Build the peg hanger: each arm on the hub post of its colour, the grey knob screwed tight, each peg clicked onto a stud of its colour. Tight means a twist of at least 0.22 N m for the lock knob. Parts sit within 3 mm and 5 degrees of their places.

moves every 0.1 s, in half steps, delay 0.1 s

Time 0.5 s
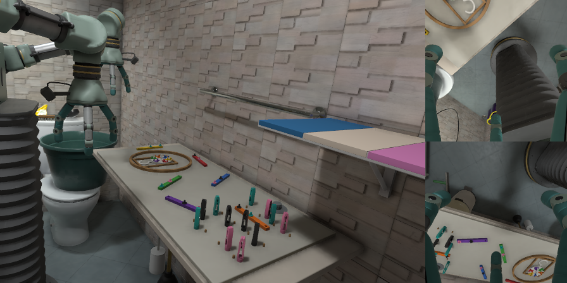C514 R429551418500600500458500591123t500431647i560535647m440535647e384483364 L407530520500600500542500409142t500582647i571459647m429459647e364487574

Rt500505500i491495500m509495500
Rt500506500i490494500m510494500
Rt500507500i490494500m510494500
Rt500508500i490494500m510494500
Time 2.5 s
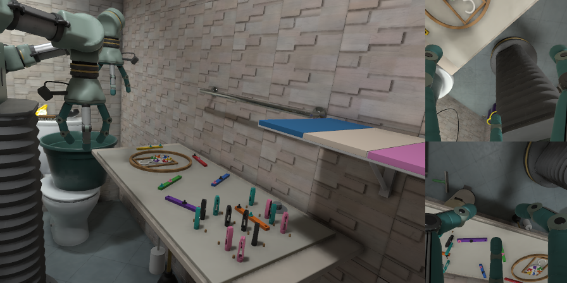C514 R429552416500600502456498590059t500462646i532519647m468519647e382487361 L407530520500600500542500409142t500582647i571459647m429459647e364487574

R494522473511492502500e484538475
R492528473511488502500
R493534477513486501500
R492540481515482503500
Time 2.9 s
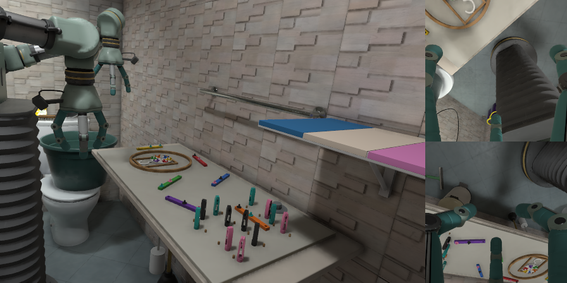C514 R428555412499600507453493588059t500462646i532519647m468519647e380492358 L407530520500600500542500409142t500582647i571459647m429459647e364487574

R491548490517478502500e493578477
R492554500519474502500e498586482
R491558514519470502500e505592488
R492560529521464501500e516594498
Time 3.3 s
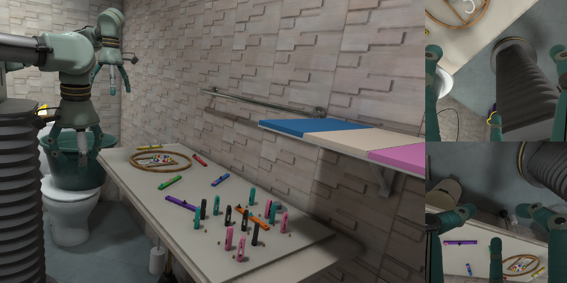C514 R428564411496598517442483580059t500462646i532519647m468519647e378507353 L407530520500600500542500409142t500582647i571459647m429459647e364487574

R494560543521458501500e524602505
R495560559522454499500e535602516
R499556572522448497500e544600529
R500550588519444495500e552594539
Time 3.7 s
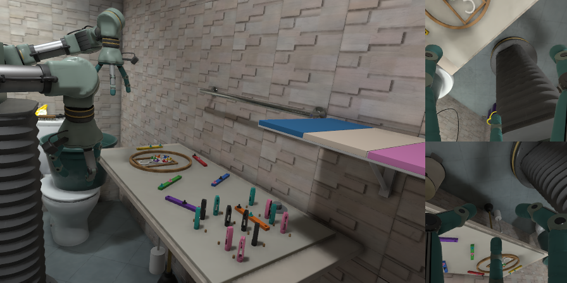C514 R427572416491596526428475565059t500462646i532519647m468519647e380518354 L407530520500600500542500409142t500582647i571459647m429459647e364487574

R503542600519438492500e564584553
R503534610516436490500e573570565
R503526616514432489500e577556572
R503516618511430485500e581542582
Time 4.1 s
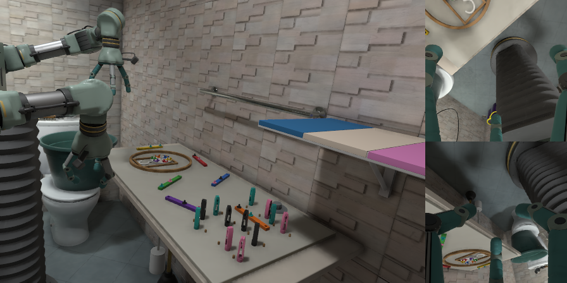C514 R428580431484593532411472536059t500462646i532519647m468519647e389531361 L407530520500600500542500409142t500582647i571459647m429459647e364487574

R503506618508428484500e582528587
R503498616506428480500e581510590
R503490610503430479500e580494594
R504484604499432478500e576480595
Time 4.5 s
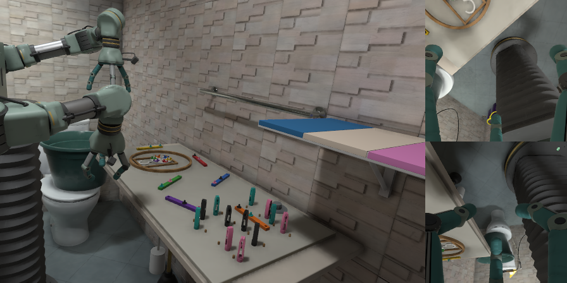C514 R429583452479593529402480493059t500462646i532519647m468519647e405536378 L407530521500600500542500409142t500582647i571459647m429459647e364487574

R504478594496434476500e570470595
R504474585492436475500e563460592
R505472575490440476500e556450589
R505470567488444476500e549446585
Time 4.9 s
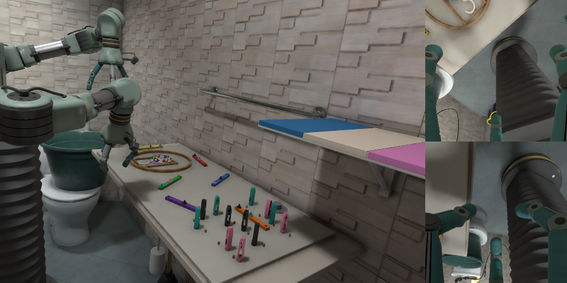C514 R430580467482596520410492458059t500462646i532519647m468519647e415530392 L407530521500600500542500409142t500582647i571459647m429459647e364487574

R507470556488448476500e539448577
R507470548489454478500e533448570
R507470539487460480500e525448562
R507474531488466482500e522452557
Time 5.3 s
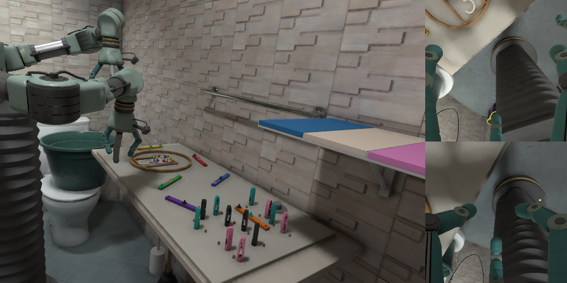C514 R431576474489599511423498436059t500462646i532519647m468519647e420524401 L407530521500600500542500409142t500582647i571459647m429459647e364486574

R508472525488470484500e515456548
R507478519490476486500e511464538
R504482516491482490500e508470533
R502486510494488493500
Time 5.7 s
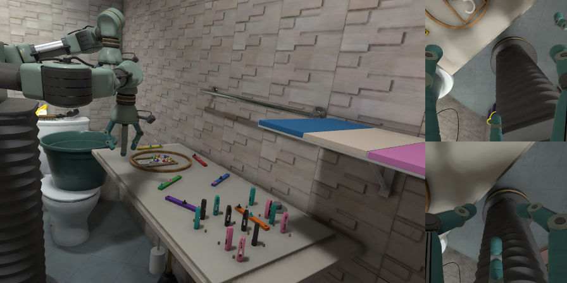C514 R433573479497600503435500424059t500462646i532519647m468519647e423517408 L407530520500600500542500409142t500582647i571459647m429459647e364487574

R499490506
hold
hold
hold
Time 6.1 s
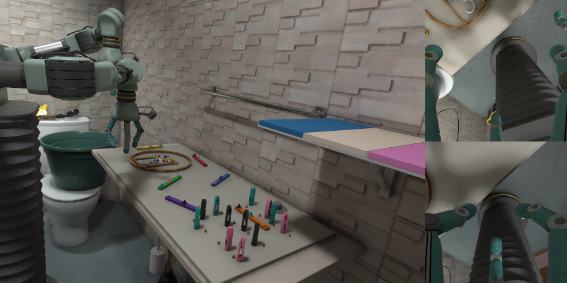C514 R434571480499600500440500420059t500462646i532519647m468519647e423514410 L407530520500600500542500409142t500582647i571459647m429459647e363487573

R510506506500482498500t500504500i496498500m504498500 L480498503
R526514512500462498500t500505500 L460498505
R548528521500432498500i496498500m504498500 L429498511
R567538529500410500500t500508498i489494497m511494497 L402498513
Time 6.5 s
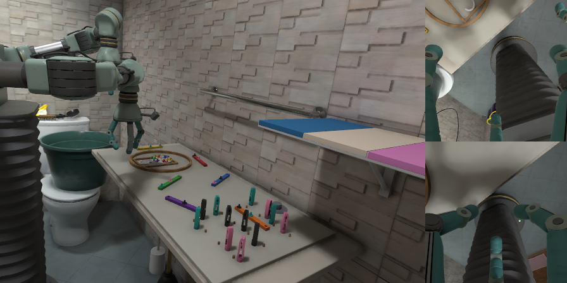C514 R438573481500600500453500412051t500467646i529517647m471517647e424514412 L403530521500600500542500409142t500582647i571459647m429459647e362487576

R580548534500392500500t500501500i499499500m501499500 L382498515
R587552537500382500500 L372498516
R589552538500376498500 L374498515
R591552538500374498500 L382498514e475520543
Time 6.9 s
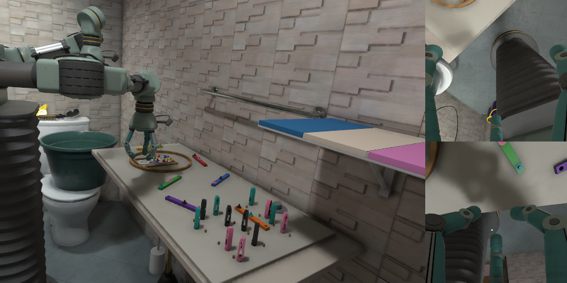C514 R449580486499600500504500400046t500468646i527515646m473515646e425514419 L387530523500600500542500409142t500582647i571459647m429459647e358488583

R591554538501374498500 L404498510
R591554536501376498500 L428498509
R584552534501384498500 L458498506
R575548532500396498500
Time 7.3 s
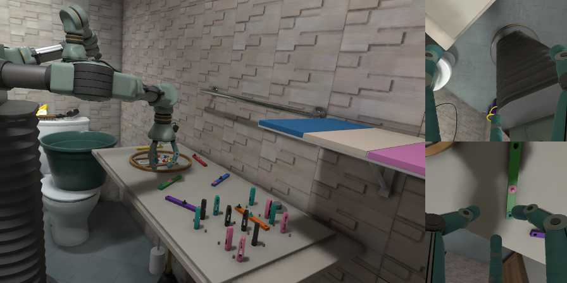C514 R464590492500600500566500425048t500468646i528516647m472516647e426517432 L372530525500600500542500409142t500582647i571459647m429459647e354491589

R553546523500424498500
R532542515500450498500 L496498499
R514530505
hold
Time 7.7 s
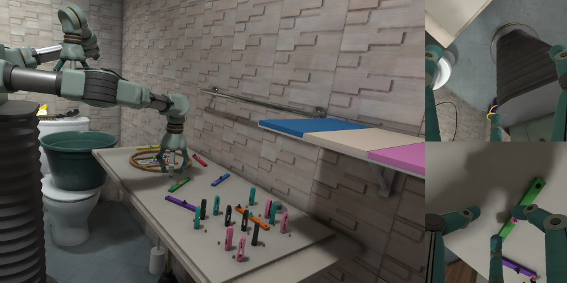C514 R473597496500600499591500458048t500468646i528516647m472516647e425522445 L371530525500600500542500409142t500582647i571459647m429459647e354491589

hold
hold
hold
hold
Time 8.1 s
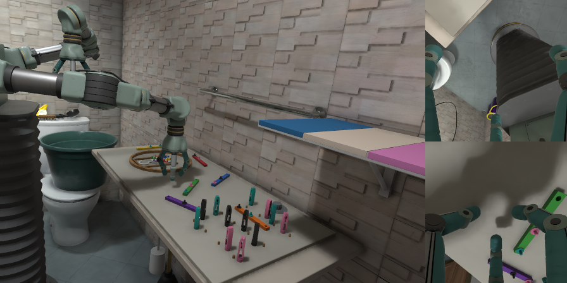C514 R474599496501600500592499460048t500468646i528516647m472516647e425524446 L371530525500600500542500409142t500582647i571459647m429459647e354491589

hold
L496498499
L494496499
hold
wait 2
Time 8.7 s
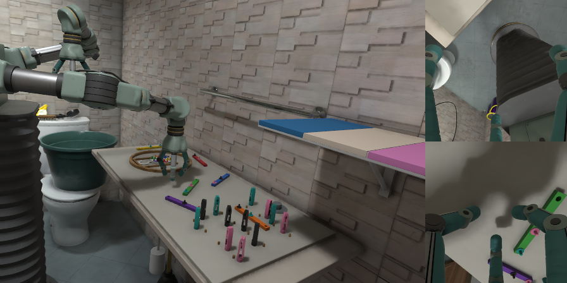C514 R474599496501600500592499460048t500468646i528516647m472516647e425524446 L370530525500600500542500409142t500582647i571459647m429459647e354491589

R503496485500516500500
R507494470500536500500
R515492443500564500500 L498498499
R521490425502588500500
R527490407502606500500
